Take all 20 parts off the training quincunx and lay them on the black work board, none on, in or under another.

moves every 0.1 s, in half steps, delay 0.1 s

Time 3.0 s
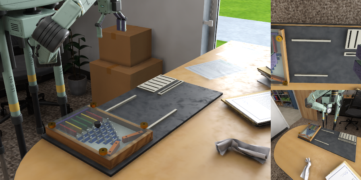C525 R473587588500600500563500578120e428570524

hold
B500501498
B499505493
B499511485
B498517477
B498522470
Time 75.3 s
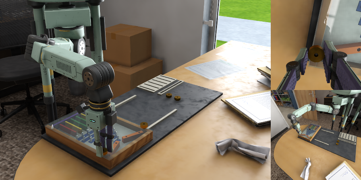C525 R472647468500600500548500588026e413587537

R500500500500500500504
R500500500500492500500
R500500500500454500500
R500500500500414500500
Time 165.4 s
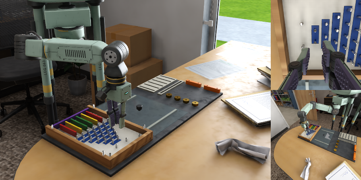C525 R481641497500600500424500565021e402586540

R489510485
hold
hold
hold
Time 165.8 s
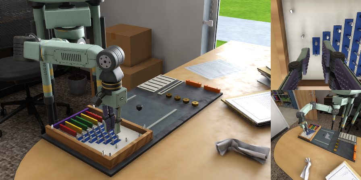C525 R479643494500600500424500565021e401587539

R500498500500500500491
hold
hold
hold
R502510499
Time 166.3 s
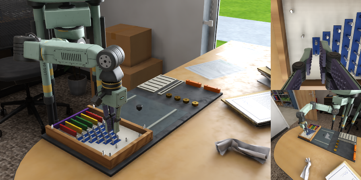C525 R479642494500600500424500565012e401587539

R502526499
R500538500
R498538501
R500532500
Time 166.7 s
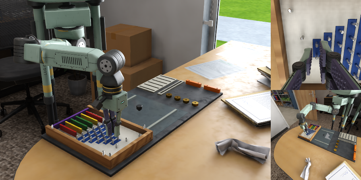C525 R479647494500600500424500565012e401589539

R501524502
R501516502
hold
hold
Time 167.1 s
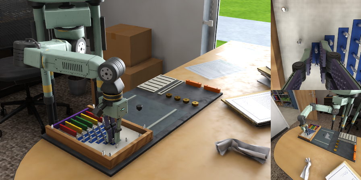C525 R479653494500600500424500565012e400592538

hold
R499500498500500500488
hold
hold
hold
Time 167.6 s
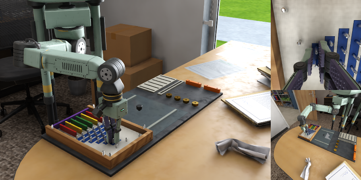C525 R479653494500600500424500565006e400592538

hold
R502500499
hold
hold
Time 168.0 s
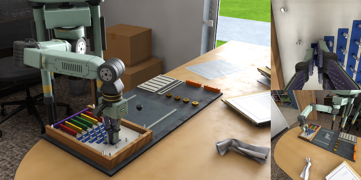C525 R479653494500600500424500565005e400592538

R502496499499500498500
R500488500
R500474500
R500462500
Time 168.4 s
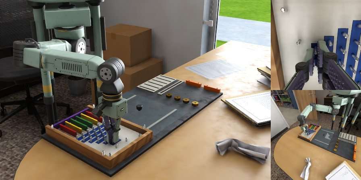C525 R479652494500600500424500565004e400591538

R500452500
R500446500
R501456502
R501478502
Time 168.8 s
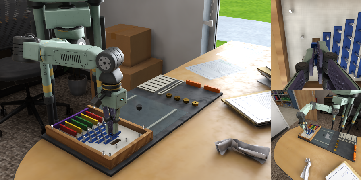C525 R479642494500600500424501565004e400587540

hold
hold
R500500500
R510496510500496500500
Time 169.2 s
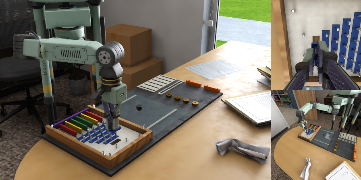C525 R479640494500600500424500565004e401585540

R531490526500490500500
R556488549500478500500
R579492568500464500500
R592498579500452500500
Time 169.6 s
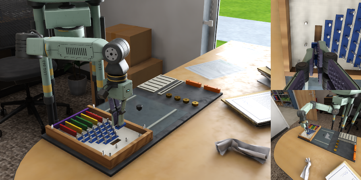C525 R485638500500600500419500558004e404584539

R599500588500442500500
R598500586502440499500
R598500586502442499500e580512491
R600500585500442500500
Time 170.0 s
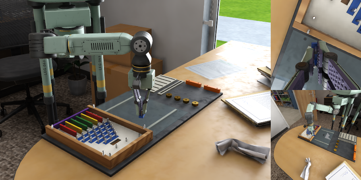C525 R506638518500600500402500521004e418584537

R601500587500440500500
R598500586502440499500
R601500587501440497500
R600500585499442498500
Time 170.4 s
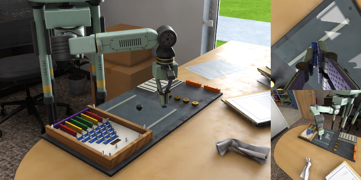C525 R527638538499600500403500476004e438586538

R601500587499440498500
R600500590500442500500
R600500590502448499500
R597512585501460497500
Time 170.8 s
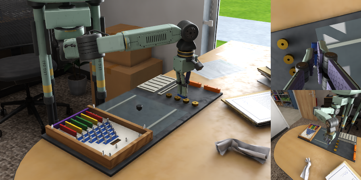C525 R549638557499600500423499437004e461587545

R591528577499478498500
R571548558499490498500
R537568532
R512570509
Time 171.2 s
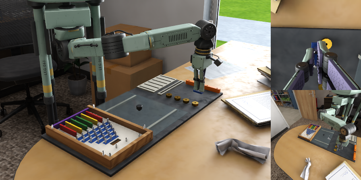C525 R568643574499600500438499422004e480591556

R502554499
R501530497
R499512498
hold
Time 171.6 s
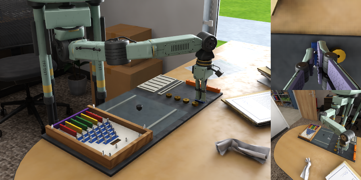C525 R570655575500600500438500422004e481597555

hold
hold
R500500500500500500514
R500500500500500500506
